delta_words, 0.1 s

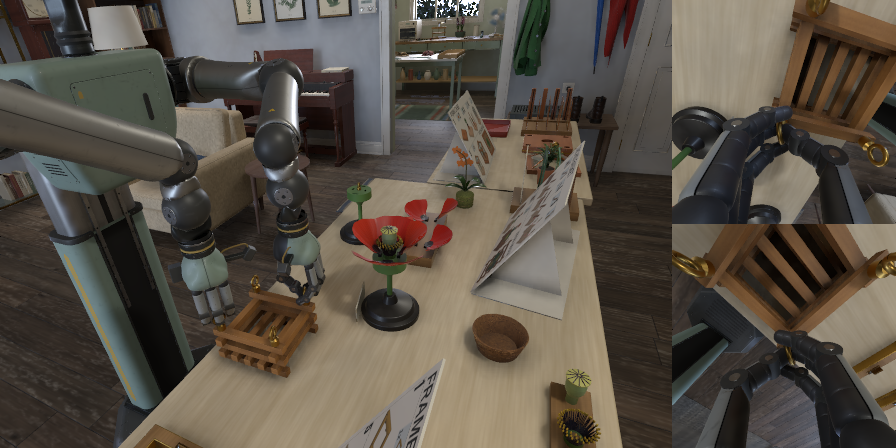R -269 498 585, 0 100 0, 44 0 -90, 0, tips 0 -2 142, 23 -1 144, 0 13 146, -23 0 144. L -106 501 641, 0 100 0, -97 0 23, 0, tips 0 3 142, 23 0 144, 0 -12 146, -23 1 144. Base. Camera 607, -3 48 88, 100 7 0

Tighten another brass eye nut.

R right 2 cw 28t500510494i500495499m500491496r500496499 L right 0 tipaway 0t500498499i500498501m500505498r500499501 B500500500
